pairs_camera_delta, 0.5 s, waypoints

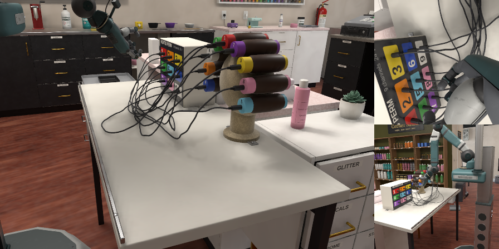R -172 -302 1156, 64 -16 76, 13 99 10, 26, tips 16 19 109, 16 76 112, 6 44 74. Camera 370, 2 -93 -36

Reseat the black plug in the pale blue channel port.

position x=-36 y=-27 z=-15 rotation rx=-5.8 ry=-5.8 rz=-2.3 grip=+46 thumb thumb_x=-1 thumb_y=-31 thumb_z=+14 index index_x=+0 index_y=+30 index_z=+11 middle middle_x=+0 middle_y=+0 middle_z=+0
